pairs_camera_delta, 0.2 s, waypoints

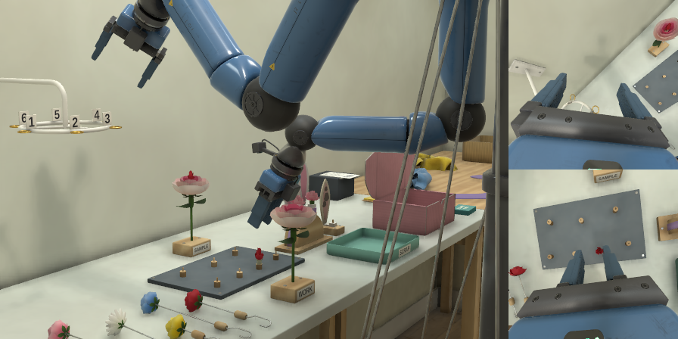R 14 109 1703, -39 83 39, 54 -13 83, 36. L -267 -206 1542, -51 64 58, 84 51 18, 94. Base. Camera 1296, 0 -99 -16

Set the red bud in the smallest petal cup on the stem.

R: position x=-6 y=+20 z=+17 rotation rx=+0.5 ry=+2.0 rz=+0.3 | L: position x=+0 y=+0 z=+0 | base forward=+0 left=+0 turn_left=+0.0
